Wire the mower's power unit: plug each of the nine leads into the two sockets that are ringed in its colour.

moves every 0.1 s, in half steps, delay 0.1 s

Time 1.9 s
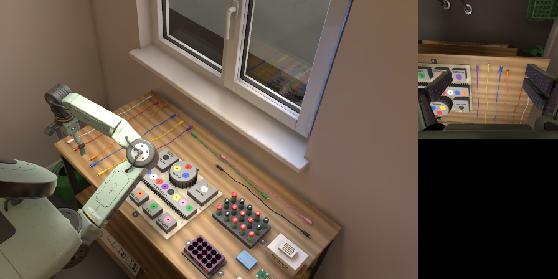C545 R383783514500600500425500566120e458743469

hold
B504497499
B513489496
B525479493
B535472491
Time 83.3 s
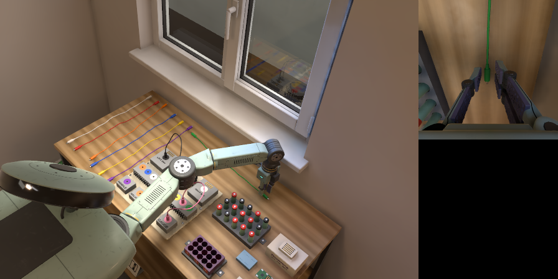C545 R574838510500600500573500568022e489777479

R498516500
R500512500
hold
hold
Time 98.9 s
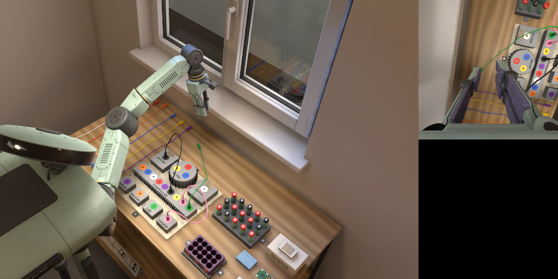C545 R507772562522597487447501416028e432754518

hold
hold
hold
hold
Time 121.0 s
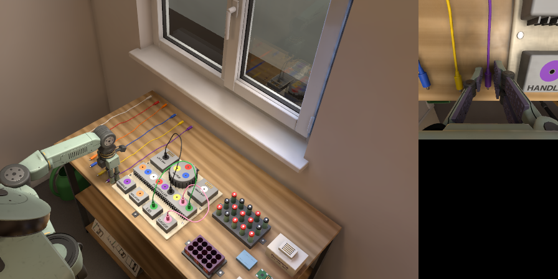C545 R411842524500600500572500431014e352769457

hold
hold
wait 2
R504470504
R508436507502500498500
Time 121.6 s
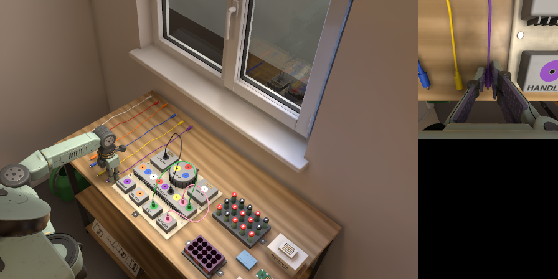C545 R411842524500600500572500431012e352769457

R512408505504502496500
R512394501504502494500
R512388497506500494500
R512388495507498492500
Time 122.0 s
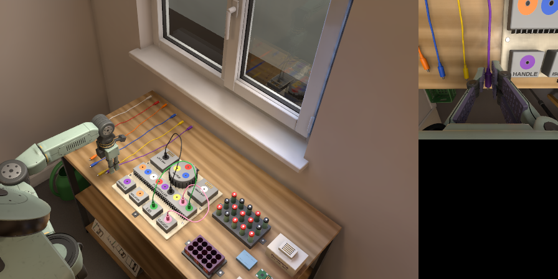C545 R413821525503600503571500430012e352759454

R515386493509500493500
R517388493509500491500
R533396486513500487500
R550412477517500483500e487498487
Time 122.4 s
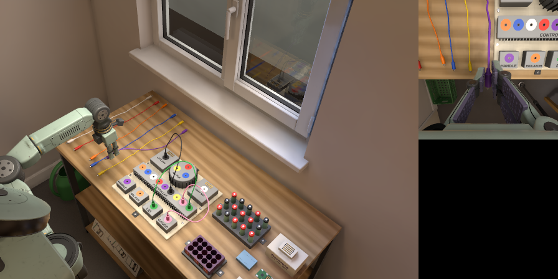C545 R416799524508599509572500430012e352751451

R573440467522500477500e477522490
R589470462526500474500
R597490457528500472500
R601498455528500470500
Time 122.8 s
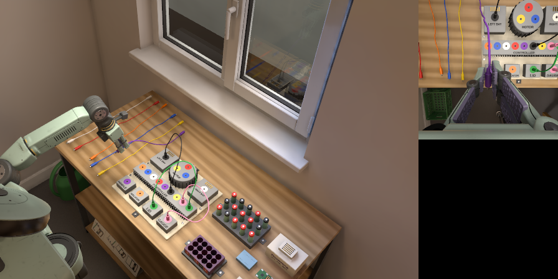C545 R430785518523594525572501430012e348752448

R597508457528500470500
R597518459530500470500
R583544464528500472500
R571572467526500472500
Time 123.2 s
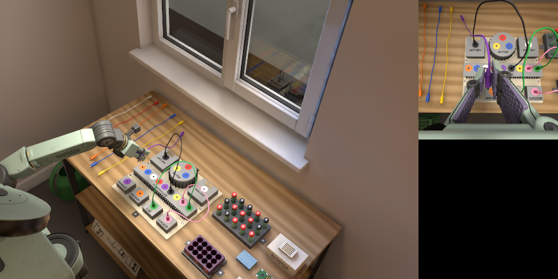C545 R451786509541580544572501431012e345755446

R548594477520500477500
R531608486515502483500
R522612498511502489500
R522610508
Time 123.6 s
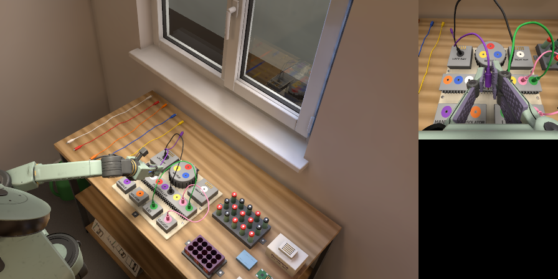C545 R463808503554563556572500431012e342774449

R530582524
R541554539500500500500
R539528539
R526512530
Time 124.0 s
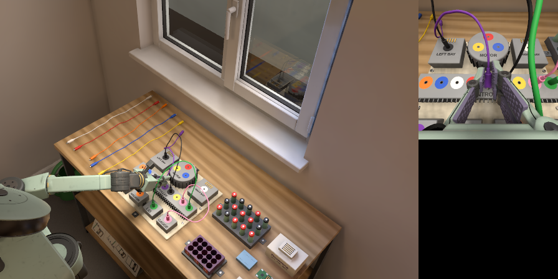C545 R469822508555562557572500431012e347784455

R513502517
hold
hold
hold
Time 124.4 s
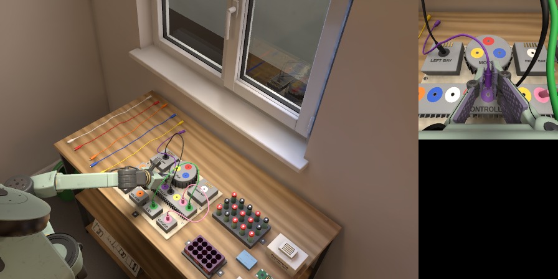C545 R473824512554562557572500431012e351785458

hold
hold
R498506498
R496514494
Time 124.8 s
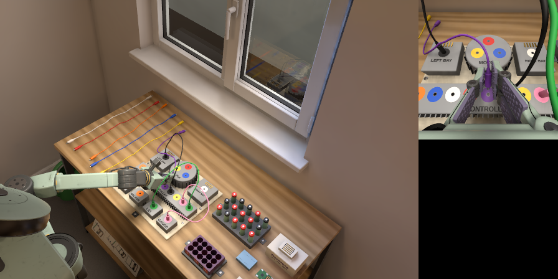C545 R473824512554562557572500431012e351785458

R496516494e492506495
R496512496
R494506498
R492506495
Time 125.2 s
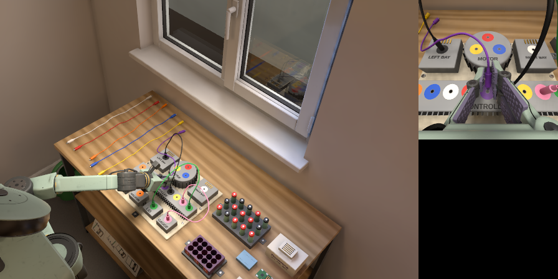C545 R472826511555561557572500431012e351786457

R492504495
R492500493
R491500491
R489500489498500502497
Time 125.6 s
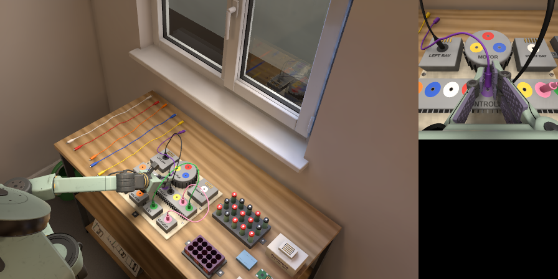C545 R471826511555561557572500431012e349787456

R489500489
R489502489
R489504491
R491506491
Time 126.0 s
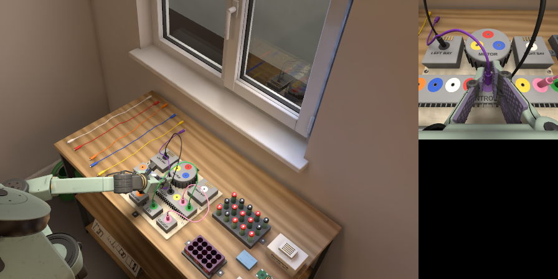C545 R470826509555561557572500431012e348786455

R494506494
hold
hold
hold
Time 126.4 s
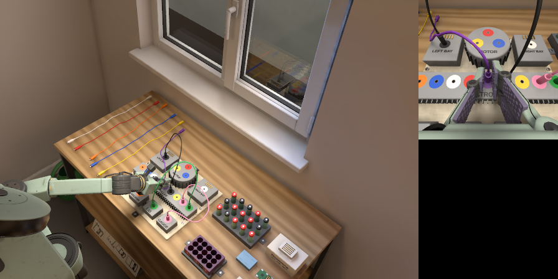C545 R469826508555561557572500431012e347787454

hold
R498506500498500502494
R498506500498500502494
R498506500498500500494
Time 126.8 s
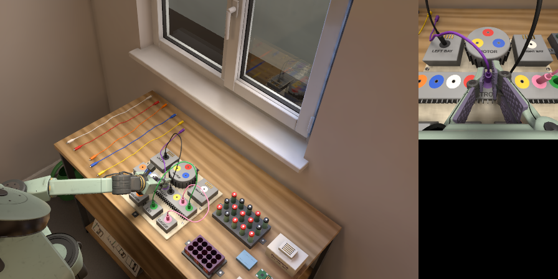C545 R469826508555561557572500430012e347787454

hold
hold
hold
R500508498
R500512498
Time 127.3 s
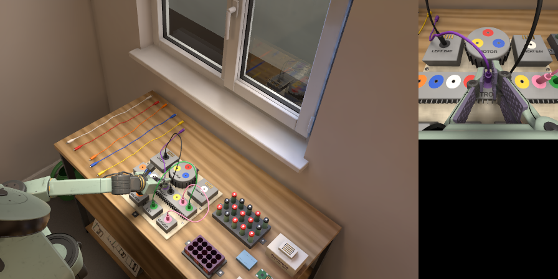C545 R469826508555561557572499430011e346787453

R500516500
R498518500498500502500
R498520500
R500524500
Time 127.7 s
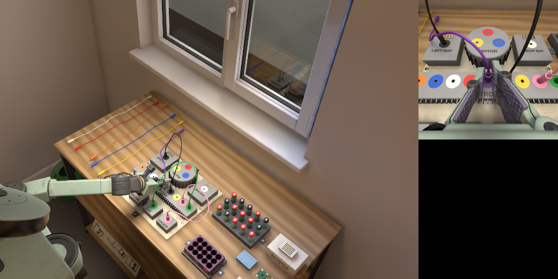C545 R469826507556560557572500430011e346788453

R500526500
hold
R500514500
R500506500e504486504
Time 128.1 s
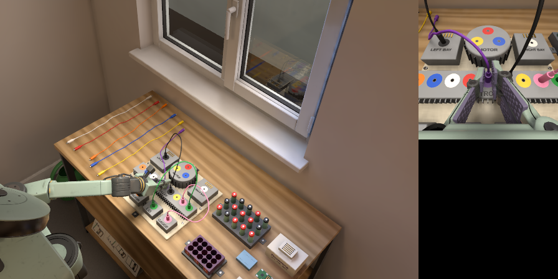C545 R469827507556560558572500430011e346789453

R500502500e504484504
R500500498e506486504
Re502492502
hold
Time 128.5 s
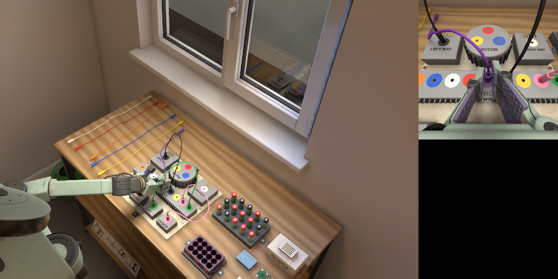C545 R469827508555561557572500431011e346787454

hold
R500500498500500500511
hold
hold
hold
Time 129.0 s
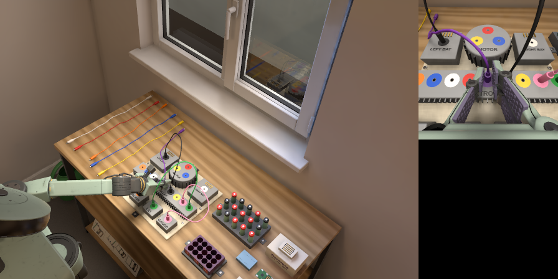C545 R469827507555561557572500431017e346787454

hold
hold
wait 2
R485474485500502500505
R470444470498504502500
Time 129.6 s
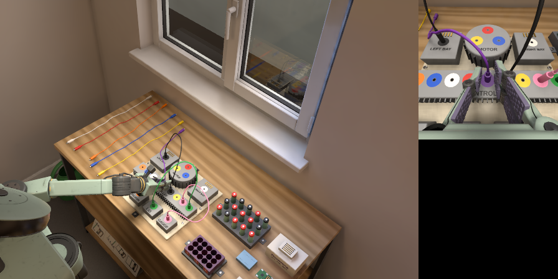C545 R468827507555561557572500430023e345786452

R466414470496512504500
R473398478493522508500
R488388493491530511500
R500378504489536513500e513420493
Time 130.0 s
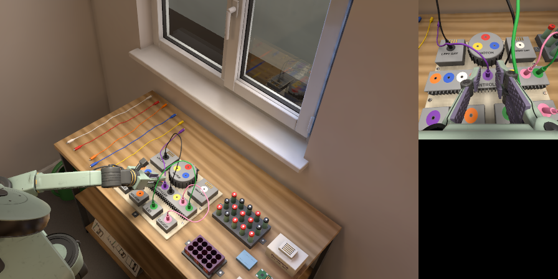C545 R462808501558565548564500423028e340766445

R507376511489538513500e529460518
R509380511491542515500
R513392515493550520500
R517410517492558524500
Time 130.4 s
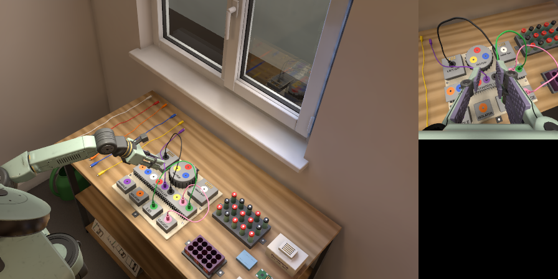C545 R463782504561575526539500408028e349758451

R519438519494564528500
R519472521496566530500
R519492521502566530500
R519500521506566530500
